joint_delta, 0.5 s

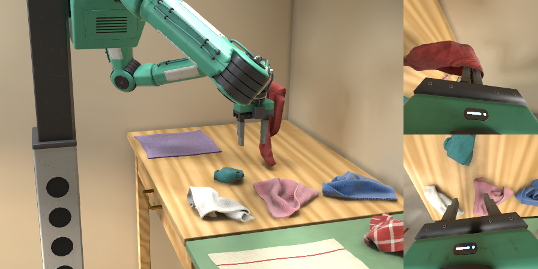R joints 45 43 -78 112 53 -85 -29, 443 -180 308, -2 -1 -100, 99 10 -2, 61. L joints 10 19 -36 108 6 -39 97, 601 38 401, 79 -46 -40, 26 -34 90, 4. Torso joints 886. Base. Camera -136 -1748 846, 25 92 -30, 97 -26 0

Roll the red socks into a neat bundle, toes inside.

R500500500500500500500500 L588498497502668279539497 B500500500
